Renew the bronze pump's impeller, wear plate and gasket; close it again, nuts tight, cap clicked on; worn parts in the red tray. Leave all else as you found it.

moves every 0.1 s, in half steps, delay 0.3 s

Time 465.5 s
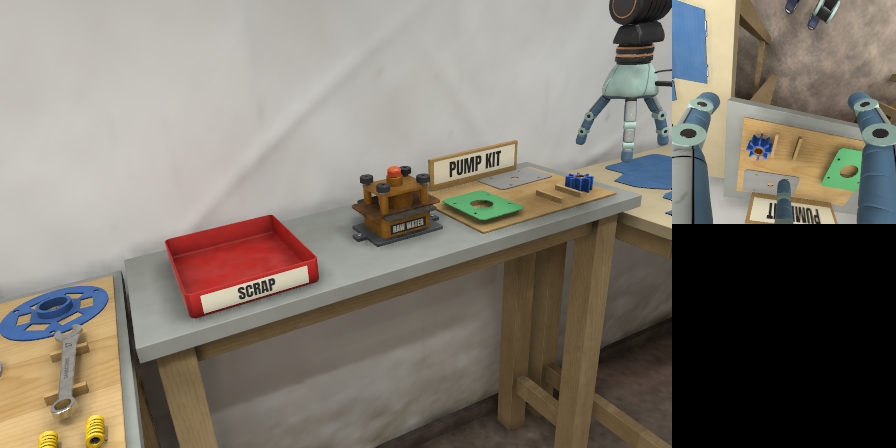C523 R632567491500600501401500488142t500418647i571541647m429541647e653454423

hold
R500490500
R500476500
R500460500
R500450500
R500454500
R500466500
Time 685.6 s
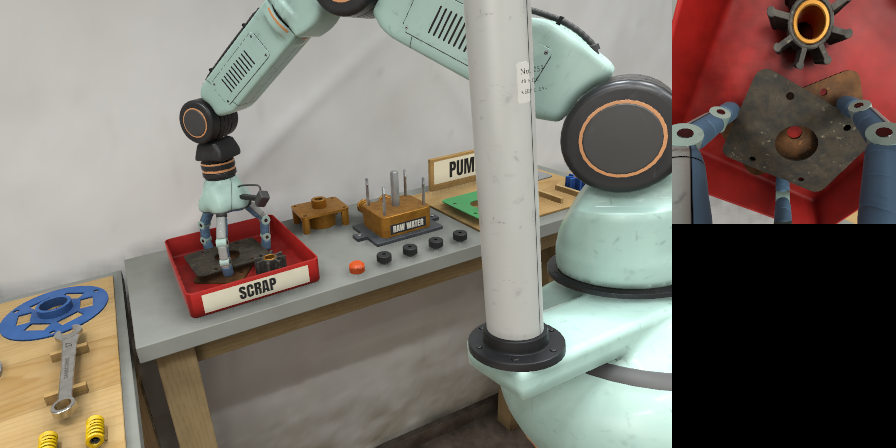C523 R444596468500600499412500452118t500439648i562533647m439533647e509487436

Rt500483499i507506499m492506499
Ri504504500m495504500
Rt500495499m500501500
Rt500498499i499500500
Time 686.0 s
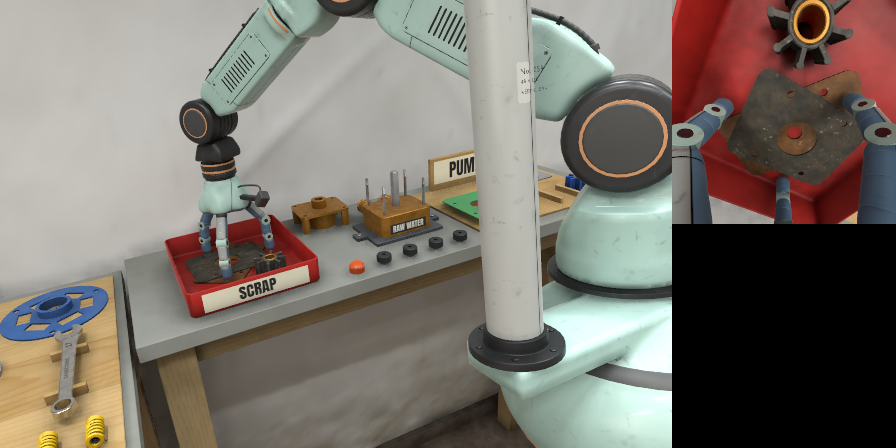C523 R444596468500600500412500452138t500427649i569538647m431538647e509487436

Ri499500500
hold
Rt500499500
hold
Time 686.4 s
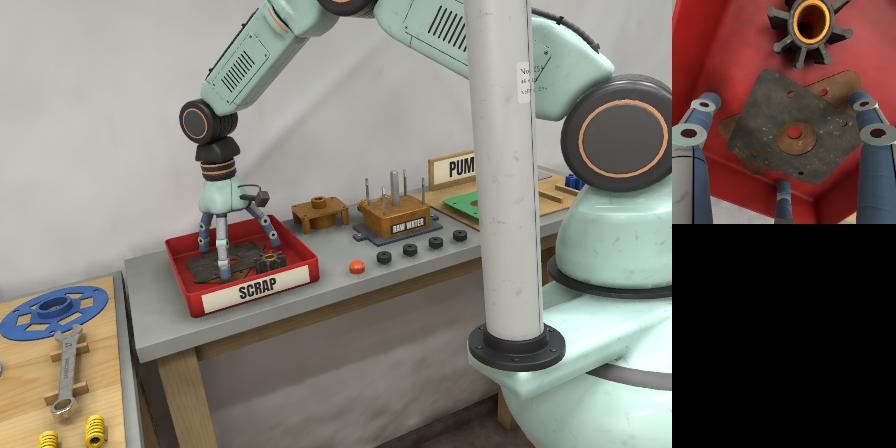C523 R444596468500600500412500452142t500419647i571541647m429541647e509487436

R500496500
R500476500
R500452500
R502424500
R508404501500502500500
R523400507500510500500
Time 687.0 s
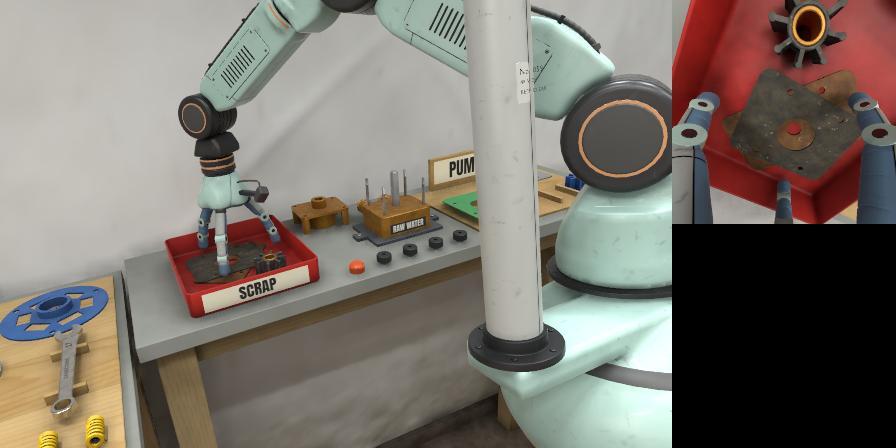C523 R444593468500600500412500452142t500418647i571541647m429540647e510486435

R543406511500516500500
R565426515500524500500
R582450521500530500500
R592474524500534498500
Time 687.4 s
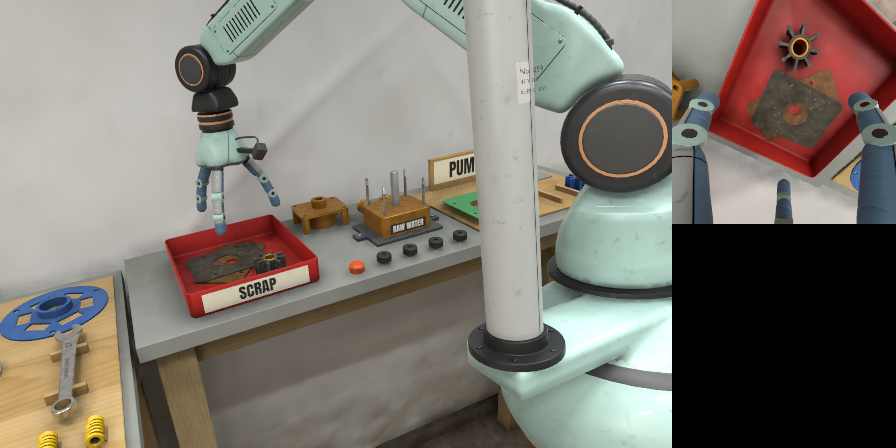C523 R447573469500600500410500457142t500418647i571541647m429541647e516477433

R598488525498538498500
R600498523498538498500
R602500523500538498500
R600500525500538498500
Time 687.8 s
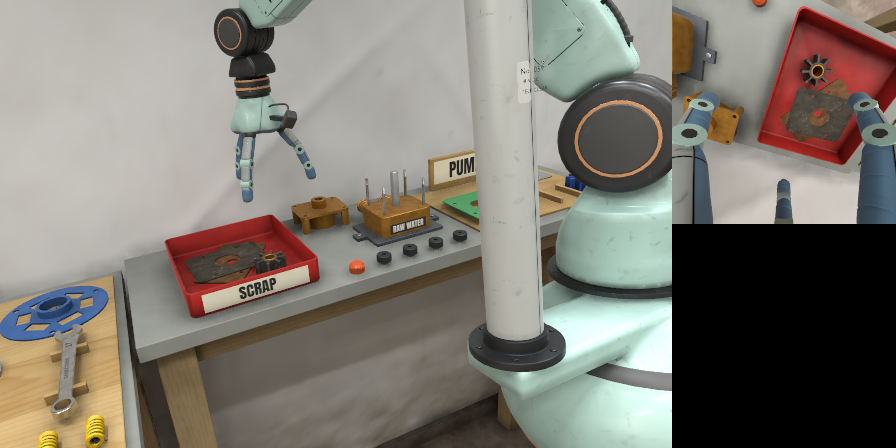C523 R465563473500600500402500478142t500418647i571541647m429541647e530464431

R598498525500536498500
R600500525500536498500
R598500523500538500500
R600500523500538500500
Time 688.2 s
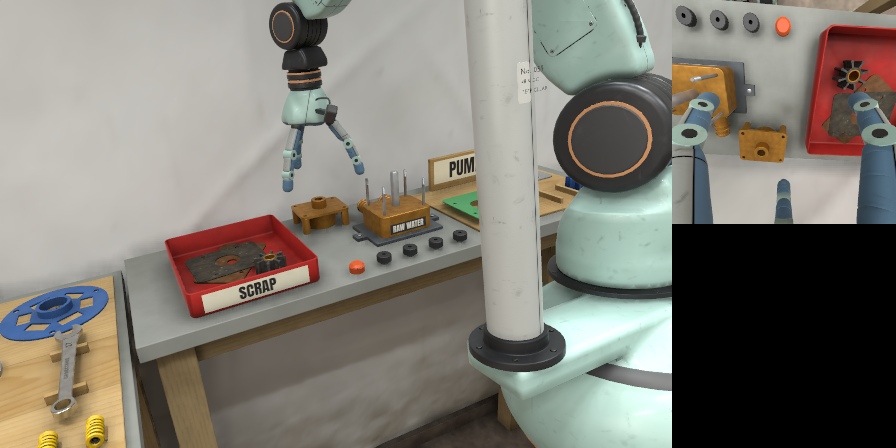C523 R487563479500600500400500507142t500418647i571541647m429541647e542457430

R600500525500538498500
R598500525500536498500
R598500525500536498500
R600500523500538498500
